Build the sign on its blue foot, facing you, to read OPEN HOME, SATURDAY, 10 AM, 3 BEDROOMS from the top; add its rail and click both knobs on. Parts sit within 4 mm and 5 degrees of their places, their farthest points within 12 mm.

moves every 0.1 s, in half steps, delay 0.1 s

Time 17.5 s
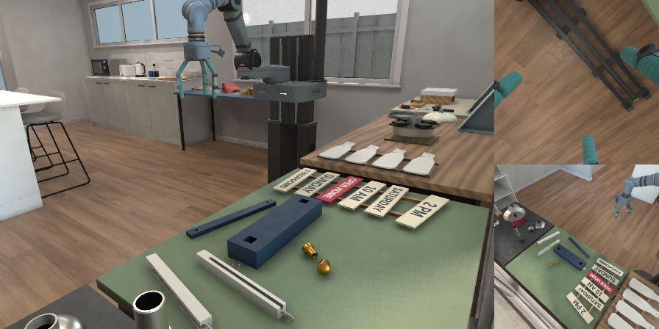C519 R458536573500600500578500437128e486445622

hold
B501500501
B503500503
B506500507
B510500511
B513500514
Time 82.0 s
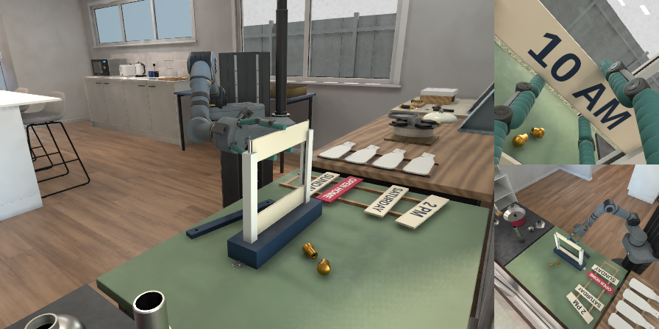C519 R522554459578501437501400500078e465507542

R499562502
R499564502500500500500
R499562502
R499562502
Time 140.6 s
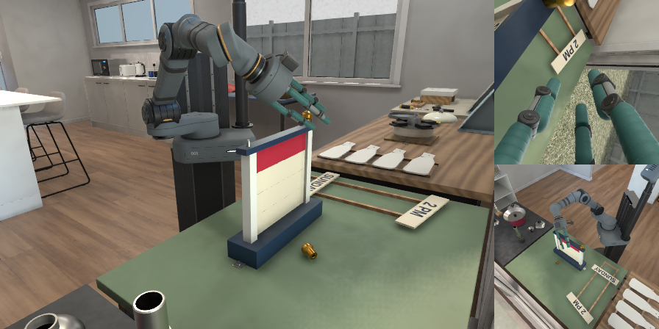C519 R546537456574561528529433568042e459490484

R533556457475480521500
R529562459476480522500
R524564462477482525500
R518566466477482525500
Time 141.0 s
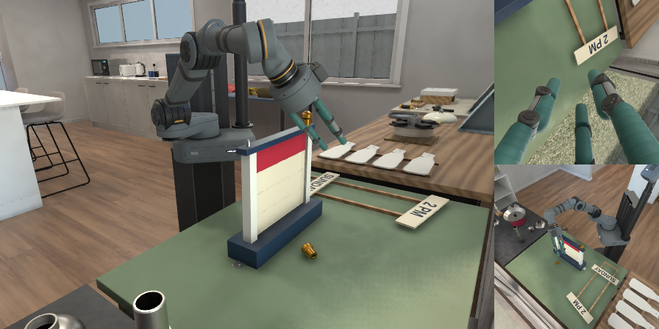C519 R553549446559577526527451583042e475496474

R514568468476480522500
R509568471476478522500
R503566474478478523500
R498562480479476524500e549530497
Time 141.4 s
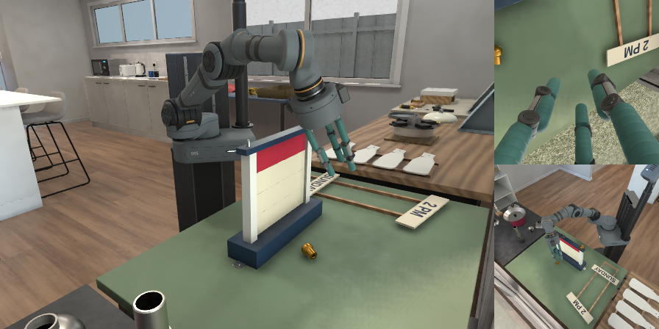C519 R556563439541589520520470593042e489502470

R493558484479476524500
R486556486481474523500
R483552486482474521500
R479550490483472523500
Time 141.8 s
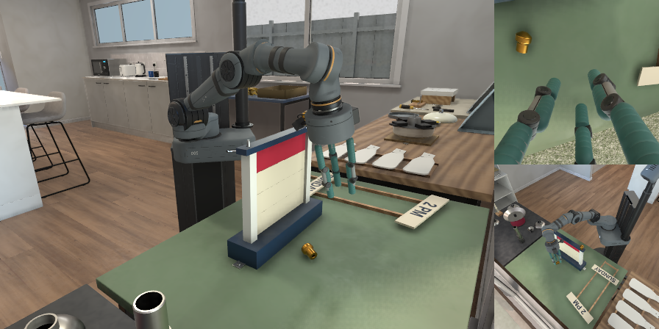C519 R555576435521597512506487599042e499508469

R478548495485472524500
R477546496486472522500
R474546497489472522500
R470546498491472524500
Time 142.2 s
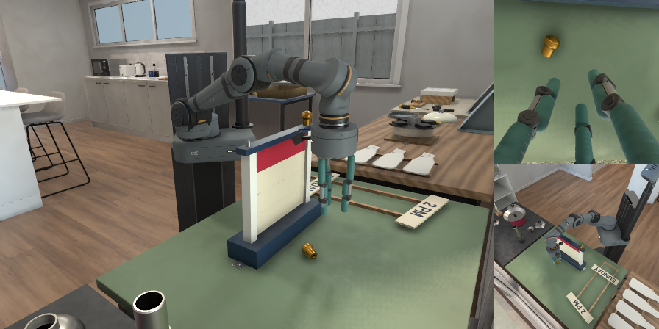C519 R550586434503600504486497599042e505510471

R469546500492472525500
R470542501493472523500
R473538501496476520500
R479532500497484513500
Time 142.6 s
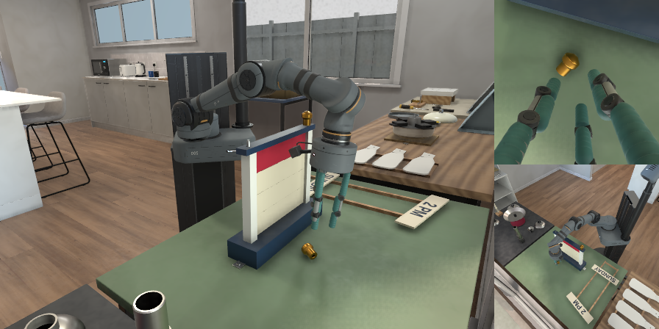C519 R544596433486599497466498594042e510513473

R484526500498490509500
R490514499
hold
hold
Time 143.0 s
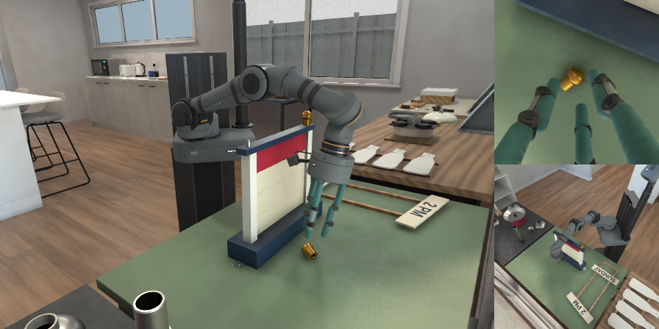C519 R540602433479598494458497591042e511516473

hold
hold
R496516499500496500500
R490530497500494503500
R488538495
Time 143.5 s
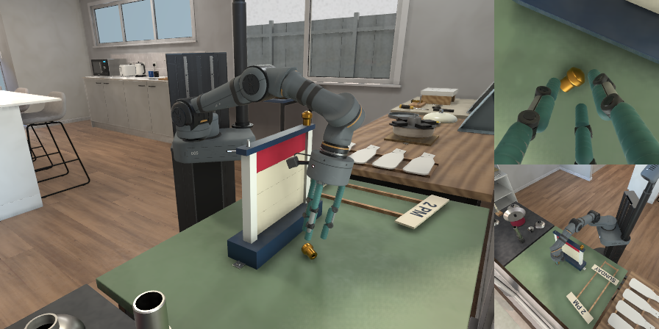C519 R539604433479598493456497590042e511516473

R491538495500498500500e495528493
R491534498
R493528499498500499460
R497518500500500500460
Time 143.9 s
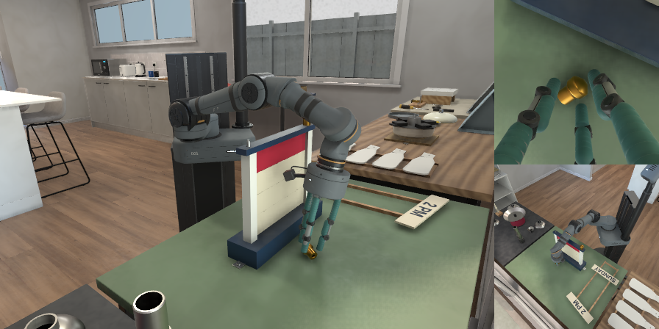C519 R537611432478597493455496589042e510521472

R500508500500500500460
R500502497500500500462
R498500499
hold
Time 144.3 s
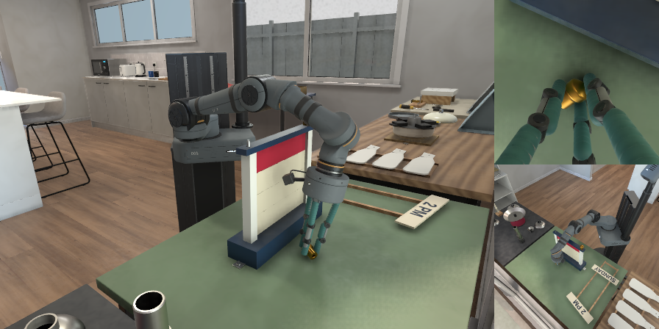C519 R537613432478597493455496589028e510522472

hold
hold
R500498500
R500490500
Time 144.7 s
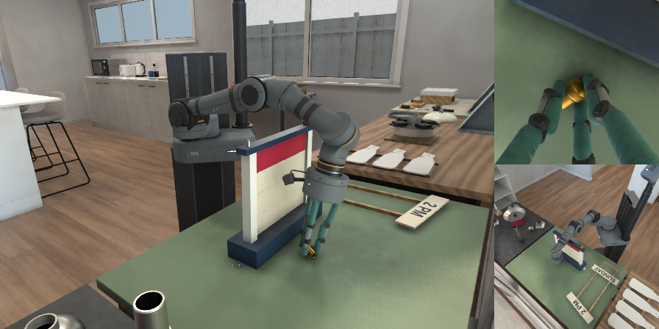C519 R537613432478597493455496589027e510522472

R500478500
R500468500
R500464500
R500470500
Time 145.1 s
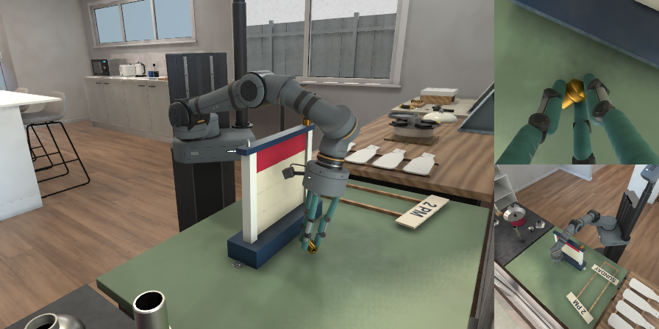C519 R537608432478597493455496589027e509520472

R500480500
R500490500500500500500
R500496500
hold
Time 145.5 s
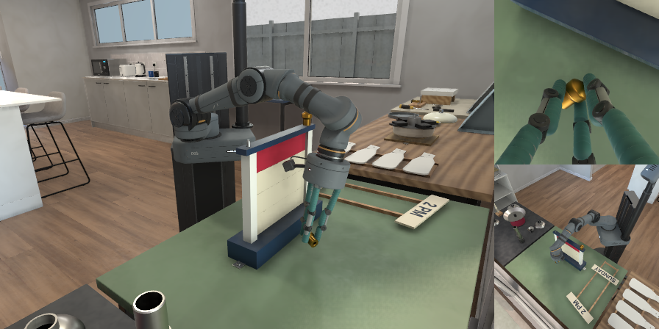C519 R537604432478597493455496589027e509517473

hold
R509486502500504497500
R520470504501508493500
R533456507503514487500
R543450511504522483500
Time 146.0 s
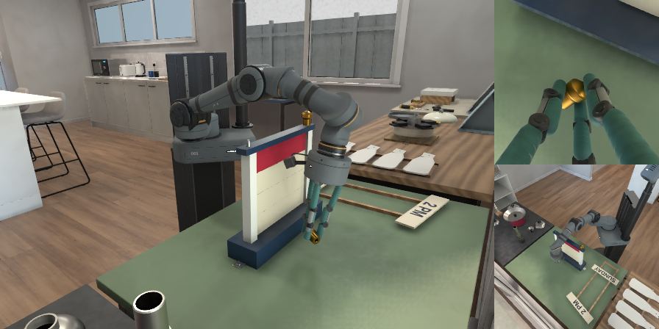C519 R539601433481598494458497591027e509515473

R544446513507526480500
R542442512508528478500
R536444510508528478500
R531446510509530476500
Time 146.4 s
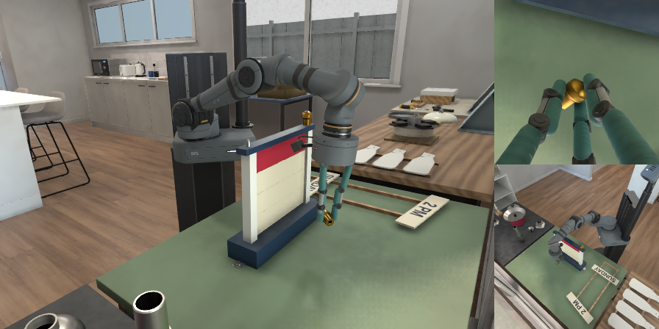C519 R548590435494600500475498597027e508511473

R522448508511530478500
R515446507514528478500e464486493
R508448506514528478500e457490492
R500450506514528478500e453482494
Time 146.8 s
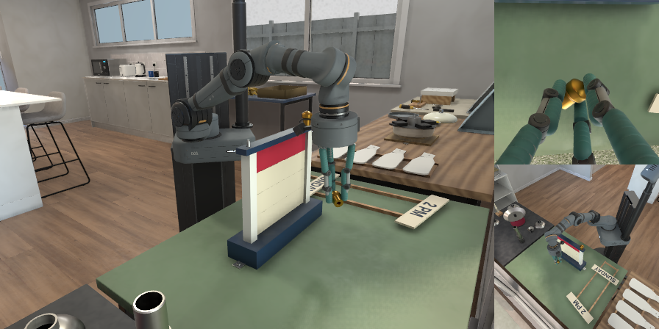C519 R553578437512599507495493600027e502506472

R492448504515526479500e447478497
R485448503515526479500
R477450502518526479500
R472450500518526479500
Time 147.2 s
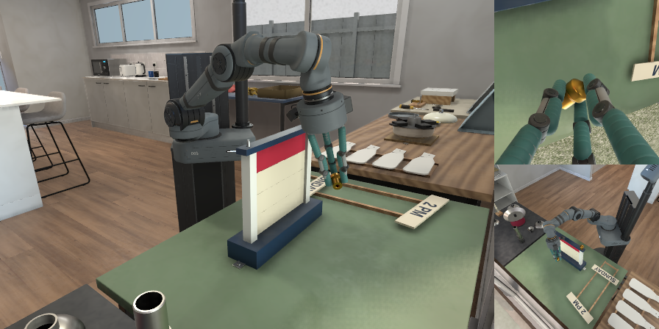C519 R552567438529595513514482597027e491502472

R467450499519526477500
R463450500521524478500
R457450498521524478500
R454452498522522480500
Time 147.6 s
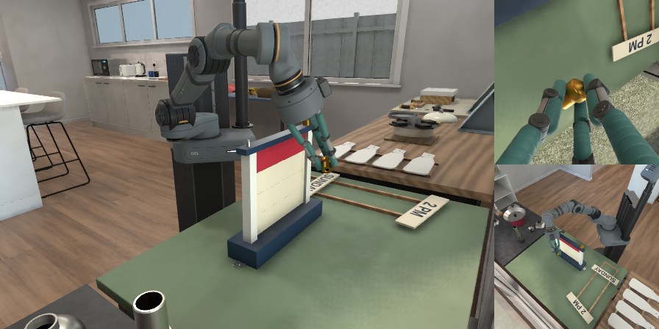C519 R545556438547586518528466590027e477498472

R452452498522522480500
R449454496522522480500
R446454496525520479500
R444454495525520479500
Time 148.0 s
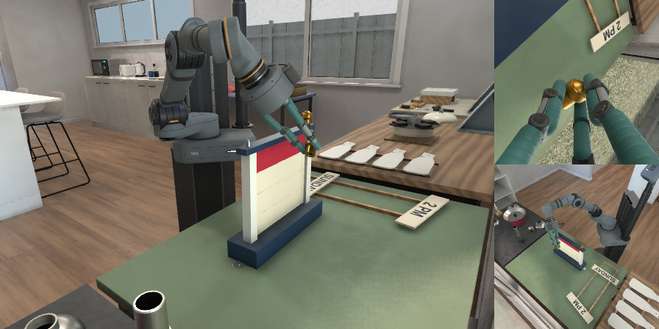C519 R535546437563574522536447577027e462494474

R443458494525520479500
R444460495525518479500
R443460494525516479500
R443464494525516479500
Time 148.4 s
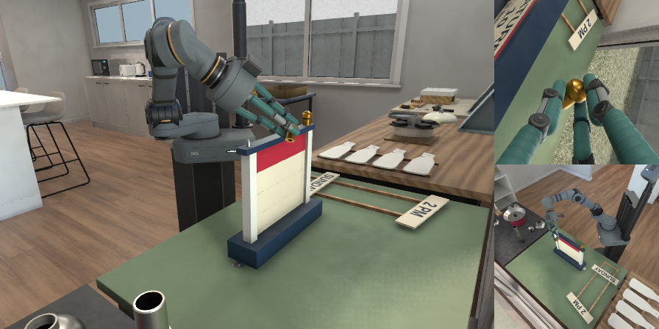C519 R523536436577559524536429560027e448493475

R443468494527516478500
R445470493528516479500e449512504
R448476493528516479500e452514504
R453484494525516479500e456512505
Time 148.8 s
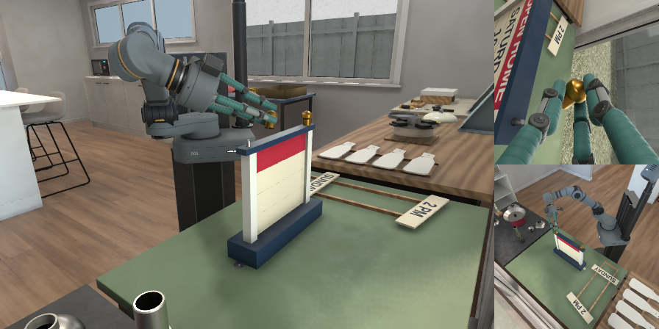C519 R511529435588541523530413540027e437494476

R458492491525516479500
R462500492525516479500
R471514491524516481500
R481522495519514484500
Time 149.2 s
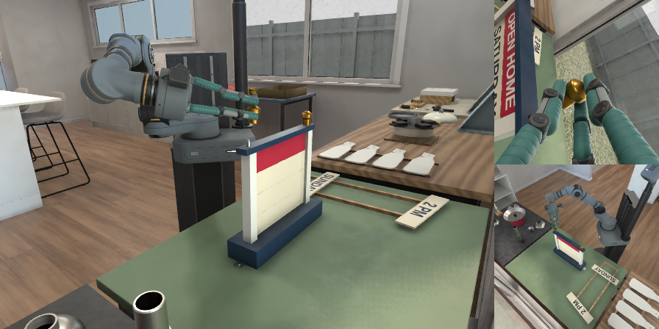C519 R501527433596522518519404520027e428496477

R493526496512510489500
R497526497507506495500
R498518499
hold
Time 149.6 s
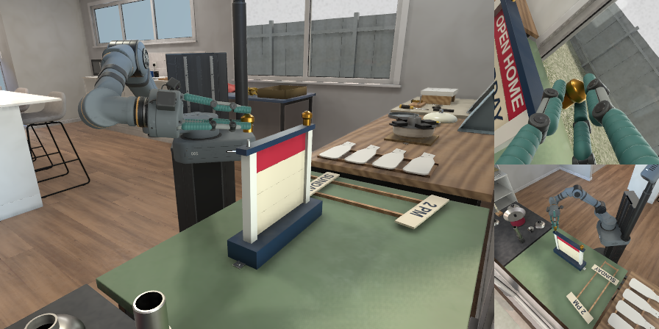C519 R499532432599512511511401508027e425499477

R502500501500500500500
hold
hold
R500502500503502503500
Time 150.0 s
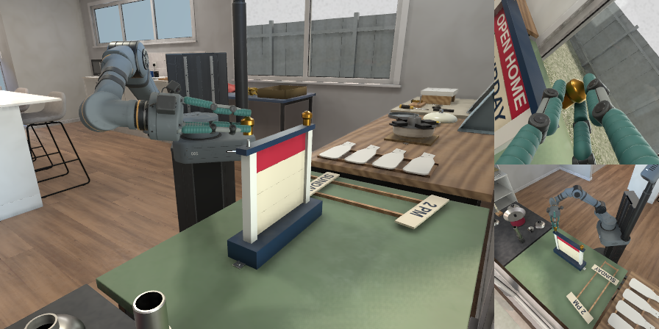C519 R499533432599512511511401508027e425500477

R501502498507502504500
R503504500509502505500
R503508500506502505500
R500512500
